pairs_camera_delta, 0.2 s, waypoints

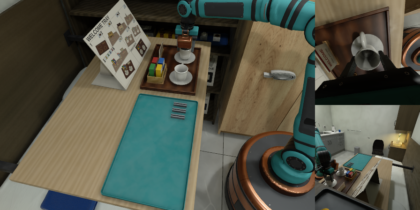R 150 -301 1139, 3 67 74, 98 13 -16, 64. Camera 727, -4 -67 -74

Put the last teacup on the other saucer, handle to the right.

position x=+0 y=+5 z=+6 grip=-6
